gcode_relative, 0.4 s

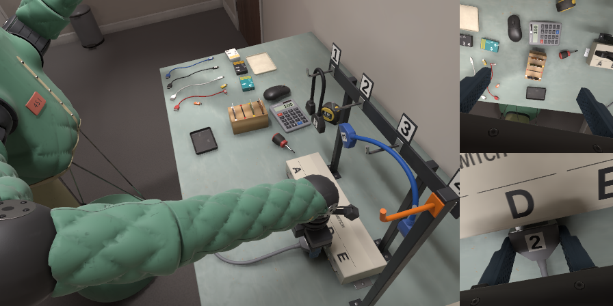R 818 -512 29, 0 0 -100, 8 -100 0, 54. L 898 7 473, 0 0 -100, 0 -100 0, 110. Camera 651 -833 775, 2 67 -74, 98 -17 -12

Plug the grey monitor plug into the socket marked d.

T1 G91 G1 X10.5 Y0.9 Z0.8 A0.0 B0.0 C0.0 S40.7
T2 G91 G1 X-1.3 Y-0.2 Z0.9
